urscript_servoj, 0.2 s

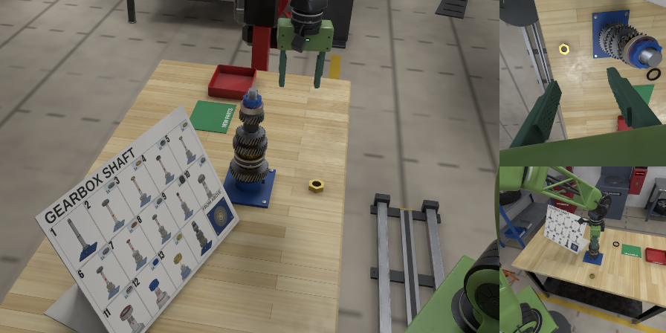R joints 2 7 117 0 56 47, 603 -14 1173, 0 1 -100, 75 66 1, 66. Torso joints 576. Base. Camera -21 924 1772, 50 -63 -60, -76 -65 4
servoj([0.0290, 0.1302, 2.0367, 0.0084, 0.9707, 0.8184])
rq_move(94)
set_torso([0.576])
set_base([0.000, 0.000, 0.0000])

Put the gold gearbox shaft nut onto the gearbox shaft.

servoj([0.0845, 0.1129, 2.1323, 0.0005, 0.8992, 0.4882])
set_base([0.000, 0.000, 0.0004])
